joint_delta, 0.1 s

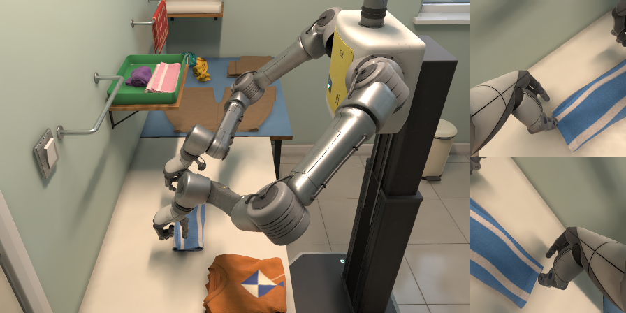R joints 46 21 -73 88 20 -83 69, 618 -40 64, -14 -23 -96, 98 7 -16, 24, tips 14 23 134, 16 79 135, 7 47 80, -11 43 71. L joints 48 51 -83 101 30 -51 80, 616 198 65, -17 -8 -98, -98 7 16, 25, tips 14 -22 134, 17 -79 135, 7 -48 80, -10 -43 71. Torso joints 852. Base. Camera 441 1108 984, -1 -82 -57, -100 2 -1

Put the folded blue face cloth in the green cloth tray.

R494509475521454505533502t500498500i500502500m500500500 L472505510511427506526501t500501500i499499500m500500500r500500500 B500500500
